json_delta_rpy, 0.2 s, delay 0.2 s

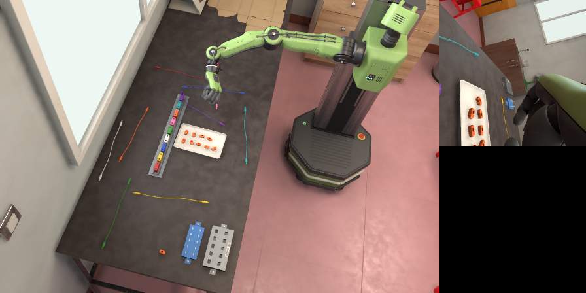R 431 -729 121, 63 -31 -71, 66 70 28, 10, tips 17 29 106, 18 65 108, 6 43 74, -10 40 66. Base. Camera 1622 -505 1669, -53 -6 -84, -23 97 7

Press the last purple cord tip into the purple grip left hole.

{"arm": {"position": {"x": 1.1, "y": 5.3, "z": -9.9}, "rotation": {"roll": 5.5, "pitch": 3.7, "yaw": -3.8}}}
